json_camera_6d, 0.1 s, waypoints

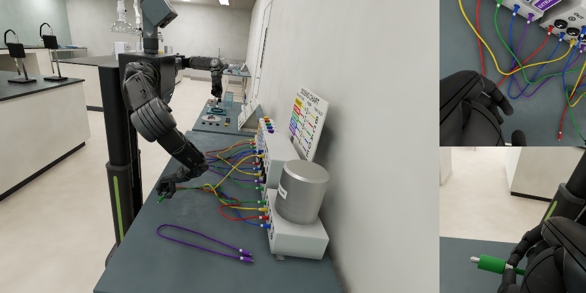R -222 202 900, -28 96 4, -87 -28 42, 0, tips 15 31 91, 17 45 92, 6 38 53, -9 36 47, -18 35 43. L -28 -303 1300, -34 63 -70, -36 -77 -52, 11, tips 14 -23 91, 14 -56 92, 6 -37 62, -9 -33 55, -18 -33 50. Base. Camera 628, 9 -91 -41
{"right": {"position": [-0.222, 0.202, 0.900], "rotation": [-0.411, -0.080, -0.908, -0.866, -0.277, 0.416], "gripper": 0.000, "thumb": [0.015, 0.031, 0.091], "index": [0.017, 0.045, 0.092], "middle": [0.006, 0.038, 0.053], "ring": [-0.009, 0.036, 0.047], "little": [-0.018, 0.035, 0.043]}, "left": {"position": [-0.028, -0.303, 1.300], "rotation": [0.868, -0.074, -0.492, -0.362, -0.772, -0.522], "gripper": 0.011, "thumb": [0.014, -0.023, 0.091], "index": [0.014, -0.056, 0.092], "middle": [0.006, -0.037, 0.062], "ring": [-0.009, -0.033, 0.055], "little": [-0.018, -0.033, 0.050]}, "base": [0.000, 0.000, 0.000]}

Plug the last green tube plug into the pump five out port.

{"right": {"position": [-0.211, 0.186, 0.896], "rotation": [-0.403, -0.076, -0.912, -0.872, -0.270, 0.408], "gripper": 0.000, "thumb": [0.015, 0.037, 0.088], "index": [0.017, 0.038, 0.088], "middle": [0.006, 0.038, 0.053], "ring": [-0.009, 0.036, 0.047], "little": [-0.018, 0.035, 0.043]}, "left": {"position": [-0.029, -0.303, 1.300], "rotation": [0.868, -0.074, -0.492, -0.362, -0.772, -0.522], "gripper": 0.012, "thumb": [0.014, -0.023, 0.091], "index": [0.014, -0.057, 0.092], "middle": [0.006, -0.036, 0.062], "ring": [-0.009, -0.034, 0.055], "little": [-0.018, -0.033, 0.050]}, "base": [0.000, 0.001, 0.000]}
